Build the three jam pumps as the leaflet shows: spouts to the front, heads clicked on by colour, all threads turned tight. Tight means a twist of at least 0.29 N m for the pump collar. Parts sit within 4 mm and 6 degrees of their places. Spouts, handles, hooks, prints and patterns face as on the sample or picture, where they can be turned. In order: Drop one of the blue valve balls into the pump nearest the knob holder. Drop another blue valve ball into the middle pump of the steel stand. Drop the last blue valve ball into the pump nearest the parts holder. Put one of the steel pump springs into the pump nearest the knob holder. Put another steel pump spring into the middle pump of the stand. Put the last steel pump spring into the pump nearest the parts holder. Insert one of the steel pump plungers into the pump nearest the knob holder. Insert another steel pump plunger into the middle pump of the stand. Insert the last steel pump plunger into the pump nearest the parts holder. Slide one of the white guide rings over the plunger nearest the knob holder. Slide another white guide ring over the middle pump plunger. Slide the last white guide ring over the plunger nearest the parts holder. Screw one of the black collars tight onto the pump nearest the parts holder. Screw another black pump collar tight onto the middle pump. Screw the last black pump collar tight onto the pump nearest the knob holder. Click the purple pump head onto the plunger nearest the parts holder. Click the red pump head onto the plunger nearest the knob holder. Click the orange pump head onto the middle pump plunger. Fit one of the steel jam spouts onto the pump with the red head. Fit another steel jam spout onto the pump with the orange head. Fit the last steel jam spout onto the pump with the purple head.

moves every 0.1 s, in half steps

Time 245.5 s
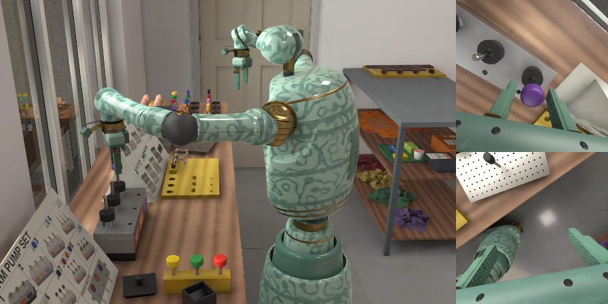C522 R514643795500600500533500594110e580615801 L413663613501600500462501592047e468612568

L500474500
L500458500
L500448500
L502456501
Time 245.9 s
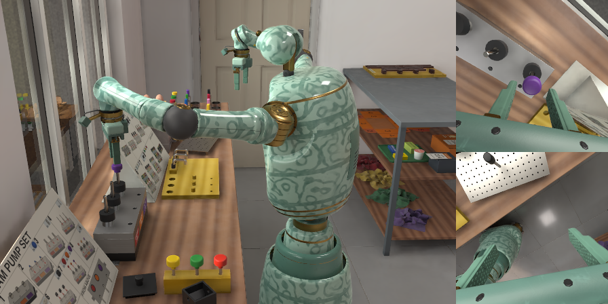C522 R514643795500600500533500594110e580615801 L412655613501600500462501592047e468608569

L502470501
L501484498
hold
hold
L500500500
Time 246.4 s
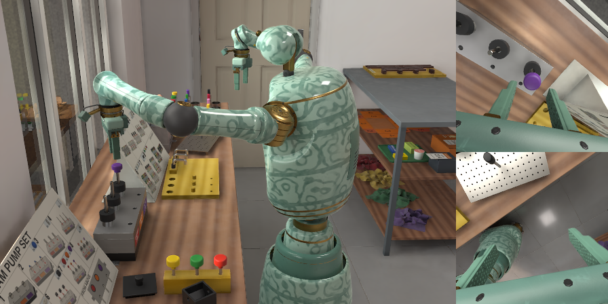C522 R514643794500600500533500594110e580615801 L412651613501600500462501592047e469606569

B499501500
B498503499
B496505498
B494507497
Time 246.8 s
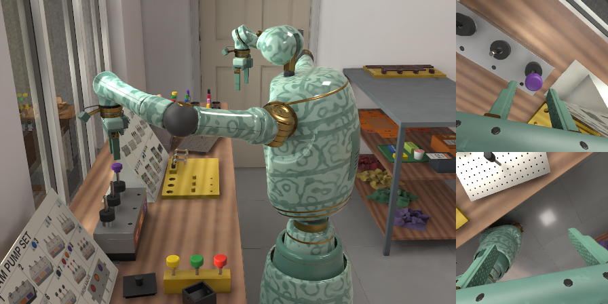C522 R515643793500600500533500594110e581615800 L413652612501600499462501593047e469606568

B492510496
B490513495
B489516494
B487518493
